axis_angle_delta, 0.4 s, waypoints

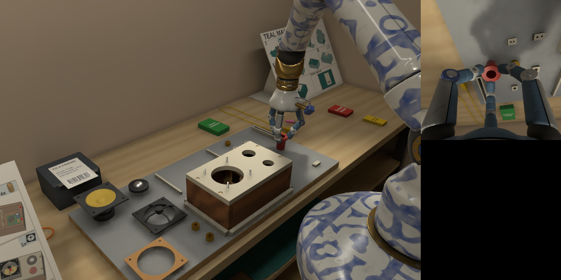R 520 -260 68, 0 0 -100, 64 77 0, 28, tips 0 -22 146, 20 11 146, -19 10 146. Base. Camera -30 545 584, 64 -60 -49, -68 -73 0

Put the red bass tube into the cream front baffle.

position: -0.8 1.5 5.3; gripper: 1.4; thumb: 0.0 1.4 -0.6; index: -1.8 -1.0 -0.9; middle: 1.8 -1.0 -1.0
base: 0.0 0.0 0.0
